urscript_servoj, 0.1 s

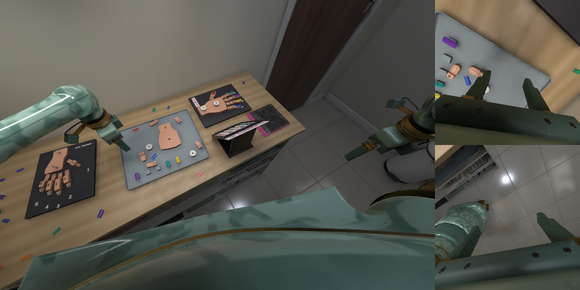R joints -47 56 57 124 115 -123 46, 236 -523 132, 0 0 -100, 0 -100 0, 110. L joints 70 50 -76 96 104 -102 16, 489 286 67, 0 1 -100, 86 51 0, 63. Torso joints 329. Base. Camera 134 -14 548, 48 -10 -87, -21 -98 0
servoj([-0.8133, 0.9727, 0.9927, 2.1568, 2.0109, -2.1451, 0.8085]) # right
rq_move(0) # right
servoj([1.2173, 0.8766, -1.3237, 1.6689, 1.8108, -1.7867, 0.2878]) # left
rq_move(109) # left
set_torso([0.329])
set_base([0.000, 0.000, 0.0000])

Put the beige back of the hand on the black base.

servoj([-0.8128, 0.9717, 0.9928, 2.1560, 2.0112, -2.1448, 0.8068]) # right
servoj([1.2873, 0.6847, -1.3808, 1.5215, 1.8141, -1.7922, 0.8475]) # left
